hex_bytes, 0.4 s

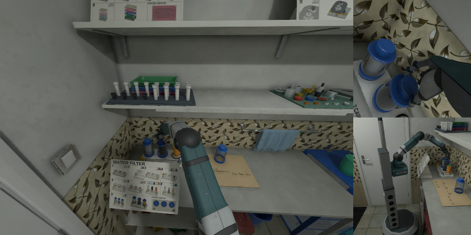R -123 649 736, 0 100 0, -34 0 94, 22, tips -8 20 124, 37 70 126, 7 45 70. Base. Camera 847, 0 50 86, 100 0 0

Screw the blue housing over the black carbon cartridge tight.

800800800800800800F9A87885680D7B47977E7800800800800800800
